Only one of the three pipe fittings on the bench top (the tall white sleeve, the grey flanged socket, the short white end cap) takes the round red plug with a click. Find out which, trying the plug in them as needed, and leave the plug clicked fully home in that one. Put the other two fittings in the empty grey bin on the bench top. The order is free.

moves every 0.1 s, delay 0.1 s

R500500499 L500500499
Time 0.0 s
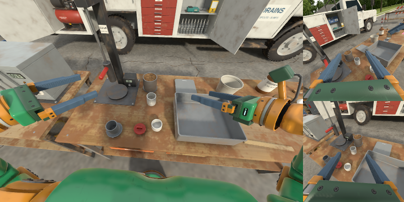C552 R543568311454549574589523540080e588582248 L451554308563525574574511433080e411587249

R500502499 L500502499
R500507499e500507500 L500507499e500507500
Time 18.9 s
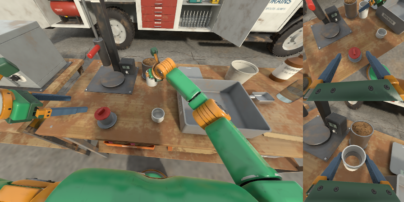C552 R500588371480567572596500527069e540561288 L434574305534576556585500447080e402571247

R533463491500505500500
R546477489500505501500
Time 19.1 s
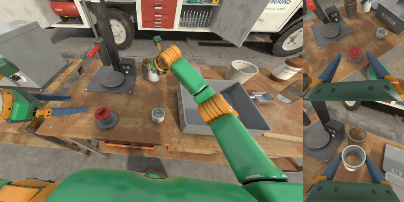C552 R506580370483567572597500524069e546559288 L434574305534576556585500447080e402571247

R553490488500504500500
R555499487500504500500
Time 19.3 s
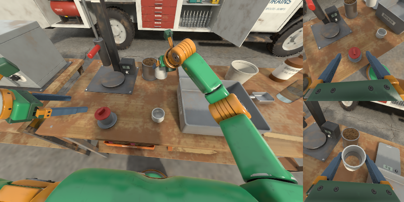C552 R517577367484566573598500521069e554560287 L434574305534576556585500447080e402571247

R556501486499504500500
R555501486499504500500
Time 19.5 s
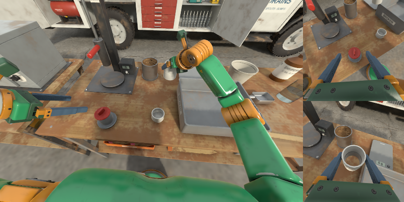C552 R529577365486566573598500518069e563562284 L434574305534576556585500447080e402571247

R555501486499504499500
R555506486500505499500
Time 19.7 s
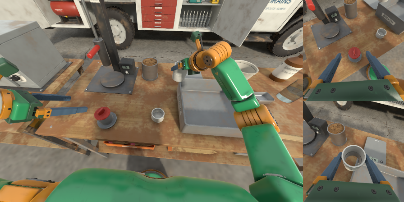C552 R540577362488567574599500516069e571564281 L434574305534576556585500447080e402571247

R554514487500505500500
R543526490499505500500
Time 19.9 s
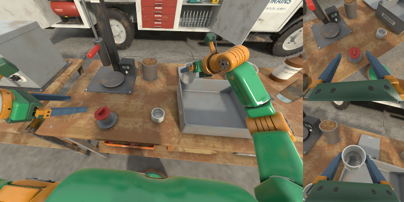C552 R552580359491566574599500512069e578566275 L434574305534576556585500447080e402571247

R527541493499505500500
R514550496500504500500
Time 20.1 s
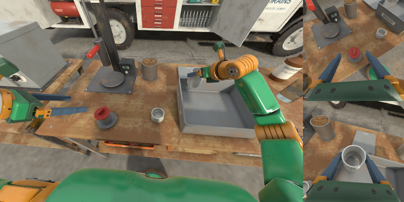C552 R558588358493567574600500509069e580570271 L434574305534576556585500447080e401571247

R505550498500503500500
R501543498
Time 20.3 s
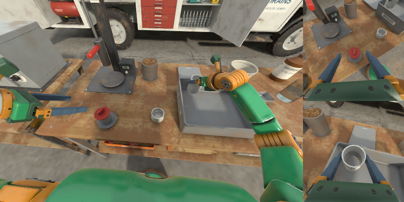C552 R560599358495567574600500506069e581575268 L434574305534576556585500447080e401571247

R500531498500501500500
R500521498
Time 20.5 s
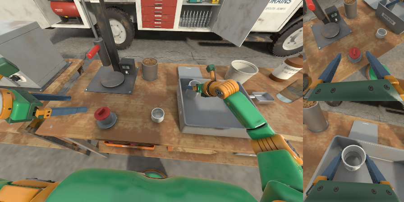C552 R560606358496567575600500506069e581578267 L434574305534576556585500447080e402571247

R500516498
R500510498
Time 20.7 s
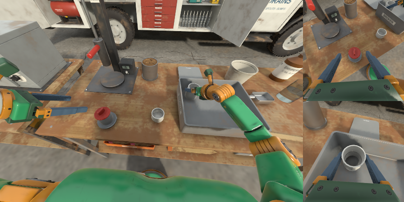C552 R560610358496567574600500505069e580579266 L434574305534576556585500447080e402571247

hold
R500501498
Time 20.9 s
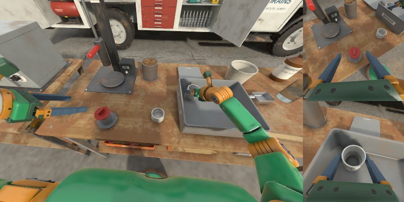C552 R560611358496566575600500505069e580579266 L434574305534576556585500447080e402571247

hold
hold
R501501499500500500511
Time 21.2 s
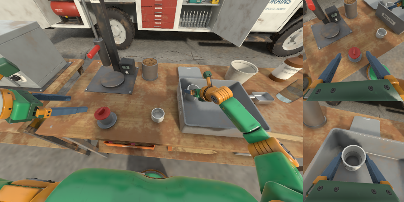C552 R560611357496566575600499505069e580579266 L434574305534576556585500447080e402571247

hold
hold
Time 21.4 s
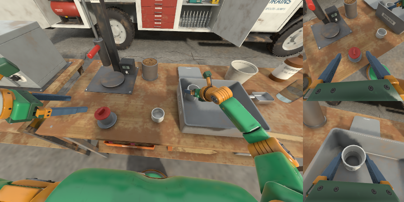C552 R560611357496567575600499505080e580579266 L434574305534576556585500447080e402571247

hold
R500494499
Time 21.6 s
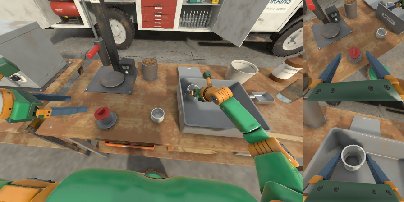C552 R560611357496567575600499505080e580579266 L434574305534576556585500447080e401571247

R500484499
R500472499
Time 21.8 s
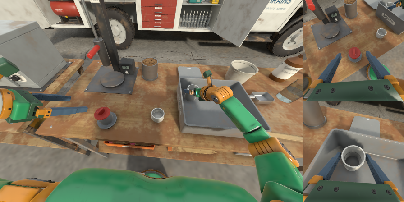C552 R559608357496567575600500506080e580578266 L434574305534576556585500447080e402571247

R501461499499500500500
R495458494498499500500
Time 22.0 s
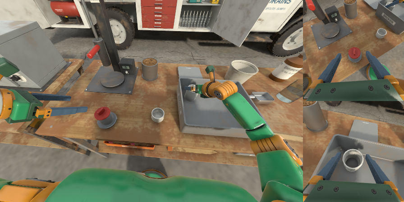C552 R560600357496567574600500506080e581575268 L434574305534576556585500447080e402571247

R483463484497498500500
R473475475497498500500
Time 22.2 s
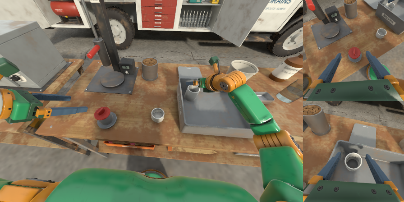C552 R556592354495569573600500507080e581572270 L434574305534576556585500447080e401571247

R466488469
R462497466498499500500
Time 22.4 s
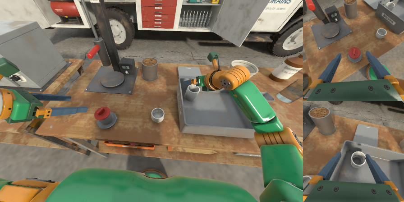C552 R549588348495569572600499508080e581571271 L434574305534576556585500447080e402571247

R460500465497498500500
R460501465497498500500
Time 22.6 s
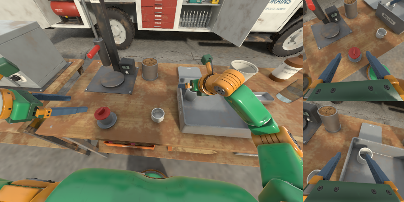C552 R540588341494571571600499509080e578572272 L434574305534576556585500447080e402571247

R461501465497498500500e488494513
R461501464497498500500e488484516
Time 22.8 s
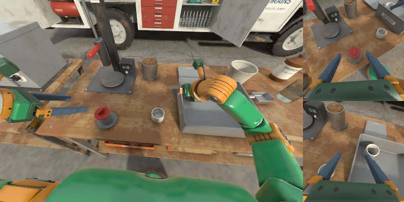C552 R532588333494572569600499510080e576571275 L434574305534576556585500447080e402571247

R461502464497498500500e485481518
R461506465497498501500e480481518
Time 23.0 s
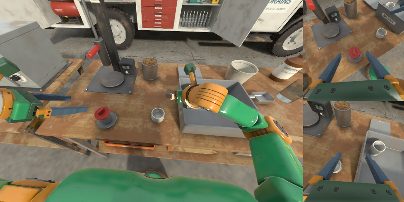C552 R523588326493573568599499511080e572567279 L434574305534576556585500447080e402571247

R463512466497498501500e476483517
R470523472496497500500e479489512
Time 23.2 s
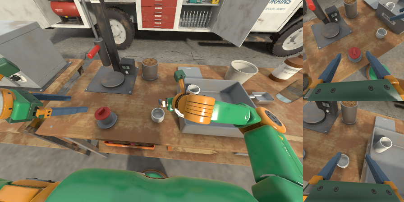C552 R515591319493574567599499512080e567563283 L434574305534576556585500447080e402571247

R480535481496497500500e490493506
R490537489496498501500e498498501
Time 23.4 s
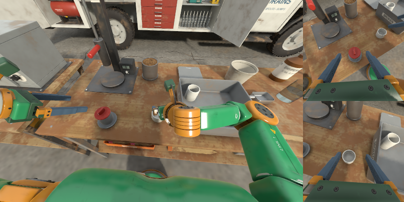C552 R510597315492575565599498514080e564561285 L434574305534576556585500447080e402571247

R497530494e501503499
R500518496498499501500e503502499
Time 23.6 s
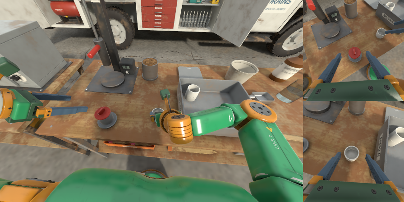C552 R509604314491576564599499514080e564562285 L434574305534576556585500447080e402571247

R501508497e502501499
hold
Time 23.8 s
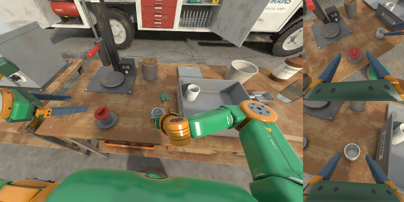C552 R509606314491577563599500515080e564562284 L434574305534576556585500447080e402570247

R500500499
hold
R499504500
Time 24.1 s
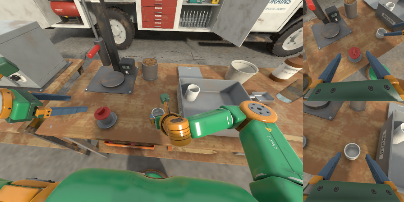C552 R509606314491577563599500515080e565562284 L434574305534576556585500447080e402571247

R498510502
R497517506
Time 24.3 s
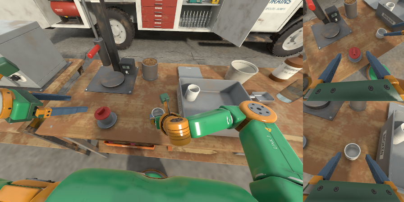C552 R508608314491577563599500515080e564563284 L434574305534576556585500447080e402571247

R496522511
R497523514
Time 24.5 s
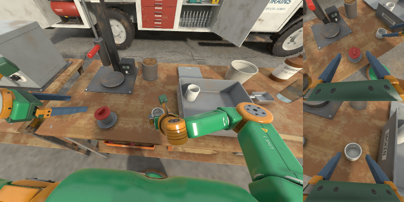C552 R508612316491577563599500515080e563566284 L434574305534576556585500447080e402571247

R498519513
R499515509
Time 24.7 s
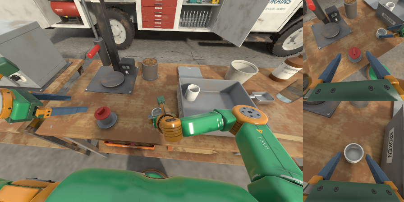C552 R507617319491577563599499515080e563568284 L434574305534576556585500447080e402571247

R499511507
R500507504
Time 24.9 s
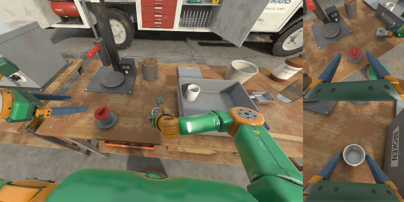C552 R507620322491577563599500515080e562569283 L434574305534576556585500447080e402571247

R501503502
hold
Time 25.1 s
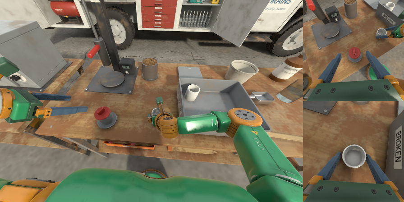C552 R506621323491577563599500515080e563569283 L434574305534576556585500447080e402571247

hold
hold
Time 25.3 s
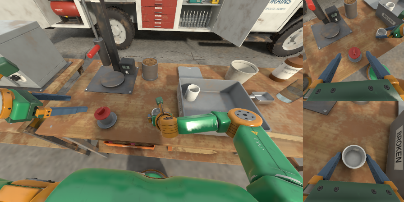C552 R507621323491577563599500515080e563569283 L434574305534576556585500447080e402571247

hold
hold
R500500500
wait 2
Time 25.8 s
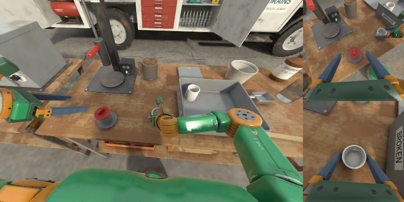C552 R506621323491577563599500515080e562570283 L434574305534576556585500447080e402571247

hold
R501499499500500500460
R501499499500500500460
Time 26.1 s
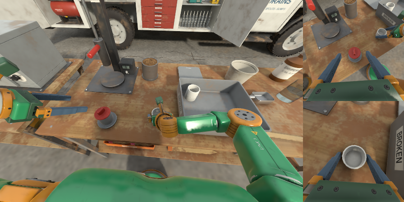C552 R506621323491577563599500515079e562569283 L434574305534576556585500447080e402571247

R501500499500500500460
R501500499500500500490
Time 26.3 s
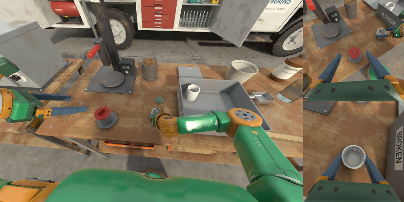C552 R506621323491577563599500515065e562569283 L434574305534576556585500447080e402571247

R501494499500500500490
R501484499500500500490
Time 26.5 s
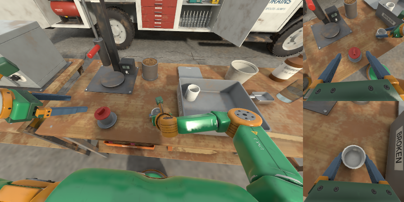C552 R506621323491577563599500515065e562569283 L434574305534576556585500447080e402571247

R505472500
R512461502501502500500
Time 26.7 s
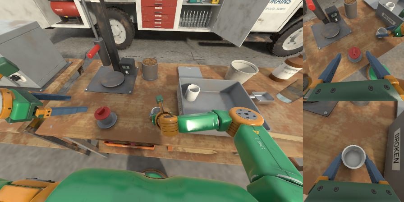C552 R507616323491577563599500515065e564566284 L434574305534576556585500447080e402571247

R518455503501504500500
R521452504500504500500e513470498
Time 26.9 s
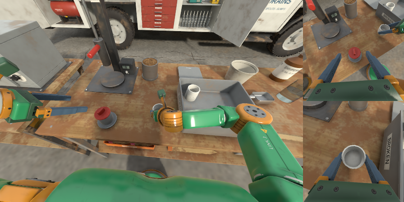C552 R510607323491577563599500513065e566561284 L434574305534576556585500447080e402571247

R524452506500504500500e514469496
R529456507500505499500
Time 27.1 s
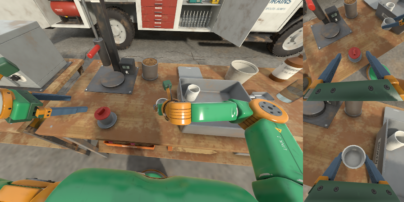C552 R514597325493577563599500511065e570555283 L434574305534576556585500447080e402571247

R536464508500505499500
R544474510501505500500 L501499499
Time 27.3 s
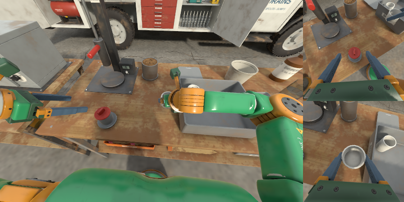C552 R521588326495577563600500508065e574550280 L434574305534576556585500447080e402571247

R550489512501505500500
R552502512500505500500
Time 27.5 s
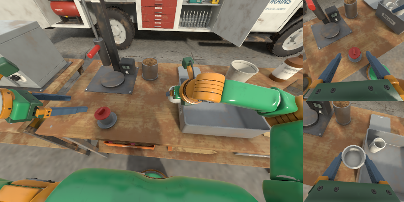C552 R530583329497577564600500504065e581550274 L434574305534576556585500447080e402571247

R548516511500505499500
R543528509500505499500
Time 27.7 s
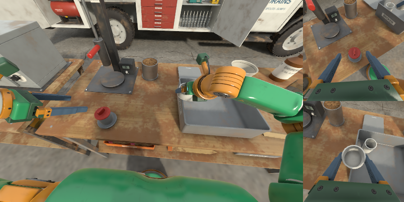C552 R541585332499577564600501501065e586552269 L434574305534576556585500447080e401571247

R536538507500505500500
R530544506501505500500
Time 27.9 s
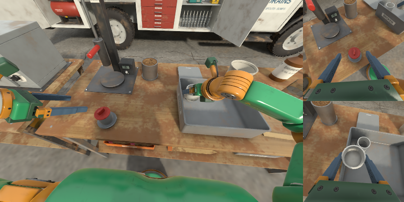C552 R549592334501577564600500498065e589556265 L434574305534576556585500447080e401571247

R524546504501504499500
R518545502500503499500
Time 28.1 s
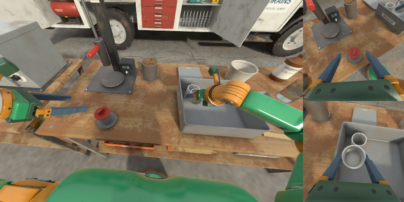C552 R555602335503577564600500494065e591560262 L434574305534576556585500447080e401571247

R512539501500502500500
R506529499e499507499
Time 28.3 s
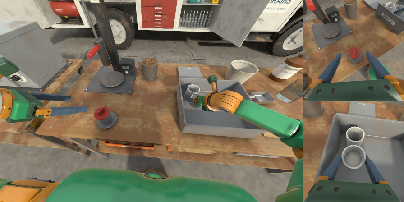C552 R559611336505577564600500492065e591563261 L434574305534576556585500447080e401571247

R502521498
R500515498
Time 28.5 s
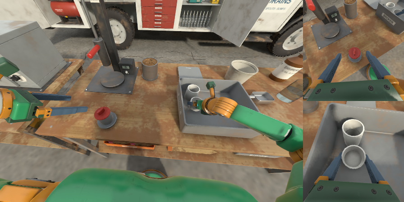C552 R560616336505577564600500492065e591564261 L434574305534576556585500447080e401571247

R500510498
R500504499
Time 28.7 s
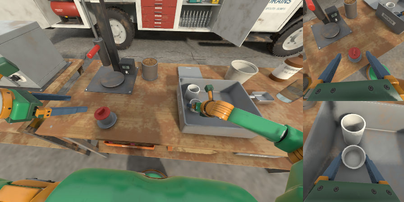C552 R560619336505577564600500492065e590565261 L434574305534576556585500447080e401571247

hold
hold
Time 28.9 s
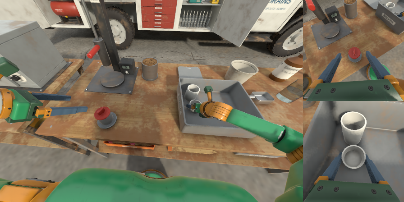C552 R560620336505577564600500492065e590565261 L434574305534576556585500447080e401571247

hold
R500501499500500500515
hold
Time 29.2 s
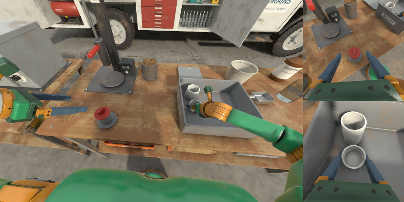C552 R560620336506577564600499492066e590565261 L434574305534576556585500447080e402571247

hold
hold
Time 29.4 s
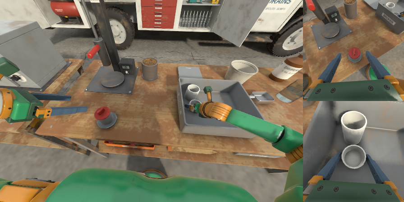C552 R560620336506577564600500492080e590565261 L434574305534576556585500447080e401571247

R501498499
R501490499
R500481499
